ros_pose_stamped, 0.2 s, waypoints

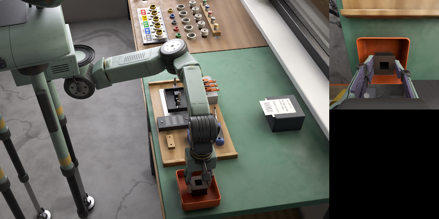R 507 -475 50, 0 0 -100, 99 -15 0, 50. Base. Camera 219 -1094 1012, 20 69 -69, 96 -30 -1
pose: {position: {x: 0.5069, y: -0.4752, z: 0.0496}, orientation: {x: 0.760, y: 0.650, z: 0.002, w: 0.001}}
gripper: {position: 0.0496}
base: {forward: 0.0000, left: 0.0000, turn_left: 0.000}

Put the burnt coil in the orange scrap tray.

pose: {position: {x: 0.5069, y: -0.4752, z: 0.0396}, orientation: {x: 0.760, y: 0.650, z: 0.003, w: 0.000}}
gripper: {position: 0.0458}
base: {forward: -0.0003, left: 0.0000, turn_left: 0.000}
